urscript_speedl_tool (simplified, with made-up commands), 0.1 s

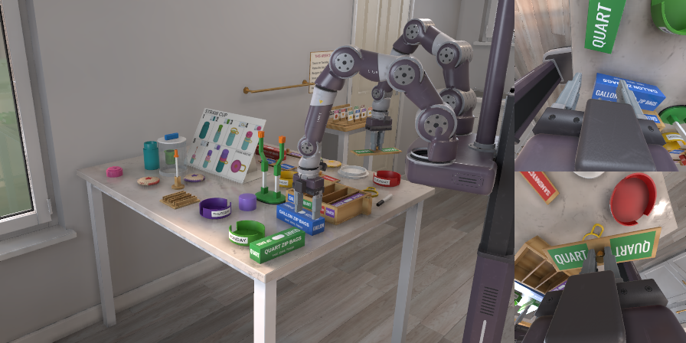R 497 487 1797, -1 100 0, 97 1 26, 17. L 165 582 1341, 1 100 0, -65 0 76, 66. Base. Camera 1555, 0 32 95, 100 0 0

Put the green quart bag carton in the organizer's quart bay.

right: speedl(in_tool([-0.002, -0.002, -0.001, 0.00, 0.00, 0.00]), a=5)
right: rq_move(225)
left: speedl(in_tool([0.230, -0.024, 0.011, 0.01, -0.01, 0.09]), a=5)
left: rq_move(75)
set_base([0.000, 0.000, 0.00])
